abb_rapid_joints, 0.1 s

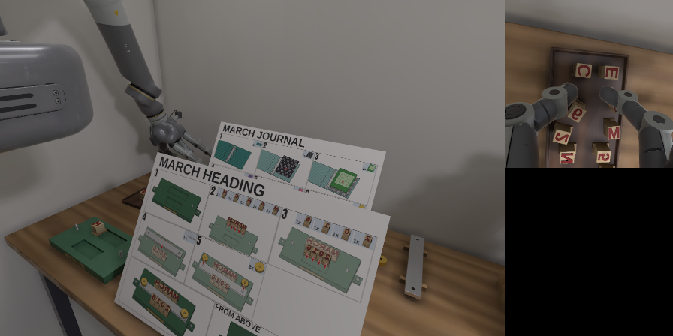R joints -42 70 -9 84 -41 17 153, 641 313 872, 37 -8 -93, 10 -99 13, 26, tips 0 -26 176, 30 125 157, 0 23 178, -30 125 157. Torso joints 979. Base. Camera -3 -373 1265, 78 47 -42, 52 -85 2
MoveAbsJ [-41.6,70.0,-9.1,84.5,-41.2,16.8,153.1], vmax, fine, tool0;
g_MoveTo 25.7;
Set_thumb [0.0,-25.6,176.1];
Set_index [30.3,125.0,156.7];
Set_middle [0.0,23.4,178.1];
Set_ring [-30.3,124.8,156.7];
Set_torso [979.2];
Set_base [0.0,0.0,0.0];

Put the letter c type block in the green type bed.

MoveAbsJ [-43.4,72.9,-10.6,77.4,-37.2,26.0,156.5], vmax, fine, tool0;
g_MoveTo 25.6;
Set_thumb [0.0,-25.8,176.4];
Set_index [30.3,125.0,156.4];
Set_middle [0.0,23.8,178.4];
Set_ring [-30.3,125.1,157.2];
Set_base [-0.1,0.0,0.0];
